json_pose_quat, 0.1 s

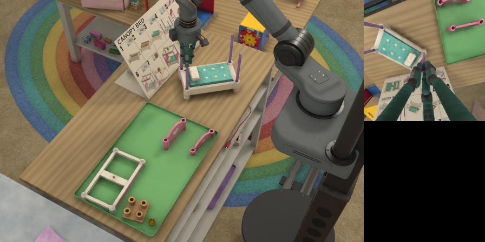R 599 -95 218, 1 1 -100, -42 91 0, 11. Base. Camera -32 1059 1496, 31 -54 -78, -87 -49 -1
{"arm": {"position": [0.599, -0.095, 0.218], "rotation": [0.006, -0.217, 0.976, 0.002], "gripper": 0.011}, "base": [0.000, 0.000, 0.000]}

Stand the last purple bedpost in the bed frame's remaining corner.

{"arm": {"position": [0.599, -0.095, 0.200], "rotation": [0.004, -0.218, 0.976, 0.003], "gripper": 0.000}}
